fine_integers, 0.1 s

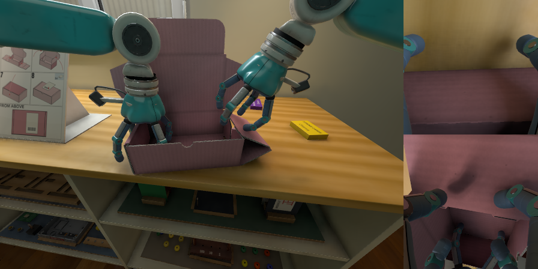R 470 -72 92, 20 40 -90, -79 60 9, 64, tips 0 -38 123, 37 0 121, 0 39 123, -38 0 123. L 456 129 20, -1 12 -99, 65 75 8, 115, tips 0 61 123, 62 0 123, 0 -67 124, -63 0 123. Base. Head 0 31. Camera 165 -1 225, 86 0 -51, 0 -100 0
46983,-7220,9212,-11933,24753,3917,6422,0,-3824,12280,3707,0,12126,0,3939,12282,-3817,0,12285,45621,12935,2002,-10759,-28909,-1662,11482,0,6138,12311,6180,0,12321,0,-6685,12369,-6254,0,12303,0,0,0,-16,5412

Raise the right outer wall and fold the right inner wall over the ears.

47021,-6819,5969,-12151,25378,1189,6420,0,-3819,12282,3861,0,12312,0,3946,12290,-3918,0,12288,45626,13830,104,-10451,-28694,-2757,9886,0,6122,12315,6193,0,12279,0,-3589,12670,-4760,0,12506,0,0,1,4,5403
